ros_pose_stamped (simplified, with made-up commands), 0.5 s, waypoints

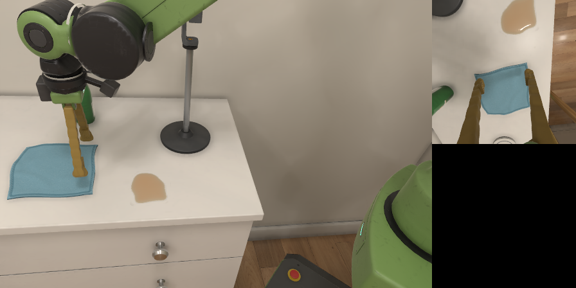R 690 357 53, 0 0 -100, -75 66 0, 96. Camera 221 599 491, 41 -66 -63, -80 -60 10
pose: {position: {x: 0.6902, y: 0.3572, z: 0.0529}, orientation: {x: 0.412, y: -0.911, z: 0.000, w: 0.001}}
gripper: {position: 0.0960}

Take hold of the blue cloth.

pose: {position: {x: 0.6947, y: 0.3587, z: 0.0477}, orientation: {x: 0.413, y: -0.911, z: 0.000, w: -0.001}}
